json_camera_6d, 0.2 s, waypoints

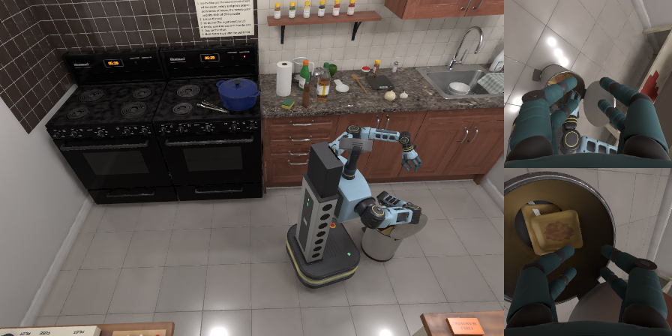R 972 329 1939, 55 62 55, 83 -35 -44, 35, tips 19 -26 131, 19 25 131, -19 26 131, -19 -26 131. L 1040 0 1819, 42 85 33, 45 12 -88, 30, tips 19 23 131, 19 -23 131, -19 -23 131, -19 23 131. Base. Camera 2035, -4 -71 -70
{"right": {"position": [0.972, 0.329, 1.939], "rotation": [0.081, -0.701, 0.709, 0.831, -0.345, -0.436], "gripper": 0.035, "thumb": [0.019, -0.026, 0.131], "index": [0.019, 0.025, 0.131], "middle": [-0.019, 0.026, 0.131], "ring": [-0.019, -0.026, 0.131]}, "left": {"position": [1.040, 0.000, 1.819], "rotation": [0.788, -0.518, 0.334, 0.453, 0.119, -0.883], "gripper": 0.030, "thumb": [0.019, 0.023, 0.131], "index": [0.019, -0.023, 0.131], "middle": [-0.019, -0.023, 0.131], "ring": [-0.019, 0.023, 0.131]}, "base": [0.000, 0.000, 0.000]}

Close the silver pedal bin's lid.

{"right": {"position": [0.968, 0.320, 1.930], "rotation": [0.089, -0.709, 0.700, 0.831, -0.334, -0.445], "gripper": 0.044, "thumb": [0.019, -0.032, 0.131], "index": [0.019, 0.032, 0.131], "middle": [-0.019, 0.033, 0.131], "ring": [-0.019, -0.032, 0.131]}, "left": {"position": [1.040, 0.000, 1.819], "rotation": [0.788, -0.517, 0.334, 0.453, 0.119, -0.883], "gripper": 0.030, "thumb": [0.019, 0.023, 0.131], "index": [0.019, -0.023, 0.131], "middle": [-0.019, -0.023, 0.131], "ring": [-0.019, 0.023, 0.131]}, "base": [0.000, 0.000, 0.000]}
